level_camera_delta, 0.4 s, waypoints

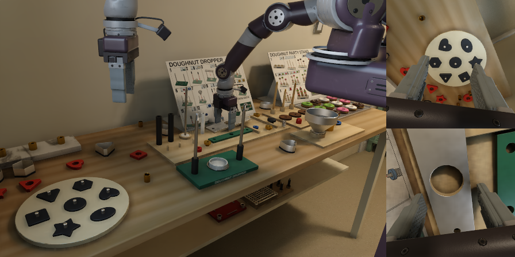R 147 450 1155, 7 100 4, 60 0 -80, 74. L -147 183 639, -1 100 0, -7 0 -100, 61. Base. Camera 480, 1 38 92, 100 -3 0

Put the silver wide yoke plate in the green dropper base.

R500501500500501500472 L500500500 B500500500
